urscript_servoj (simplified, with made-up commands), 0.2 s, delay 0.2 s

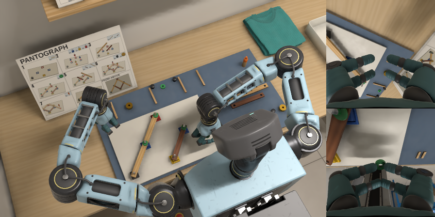R joints 96 27 -106 125 -81 76 5, 272 -43 905, -21 -1 -98, 0 -100 1, 11, tips 19 -14 108, 19 14 109, -19 6 107, -19 -5 107. L joints 111 64 -115 103 -83 82 61, 471 313 958, 1 0 -100, 91 41 1, 20, tips 19 18 109, 19 -18 109, -19 -19 109, -19 18 109. Torso joints 690. Base. Camera -139 309 2242, 41 -16 -90, -39 -92 -1
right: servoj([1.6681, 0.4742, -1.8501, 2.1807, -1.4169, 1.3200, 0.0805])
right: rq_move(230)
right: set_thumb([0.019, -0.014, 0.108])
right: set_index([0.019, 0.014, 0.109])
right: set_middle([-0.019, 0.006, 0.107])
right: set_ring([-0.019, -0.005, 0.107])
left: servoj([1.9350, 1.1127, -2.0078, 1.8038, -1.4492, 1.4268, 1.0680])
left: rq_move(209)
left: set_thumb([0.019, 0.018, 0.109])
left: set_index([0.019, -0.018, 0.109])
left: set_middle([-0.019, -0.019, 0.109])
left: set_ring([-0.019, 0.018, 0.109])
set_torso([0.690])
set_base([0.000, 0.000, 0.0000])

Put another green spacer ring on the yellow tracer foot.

right: servoj([1.6426, 0.0591, -1.7440, 1.8858, -1.3439, 1.3394, 0.2089])
right: rq_move(255)
right: set_thumb([0.019, -0.008, 0.105])
right: set_index([0.019, 0.003, 0.102])
right: set_middle([-0.019, -0.001, 0.103])
right: set_ring([-0.019, 0.001, 0.103])
left: servoj([1.9353, 1.1134, -2.0074, 1.8043, -1.4483, 1.4267, 1.0677])
left: set_ring([-0.019, 0.019, 0.109])
set_base([0.000, 0.000, 0.0001])
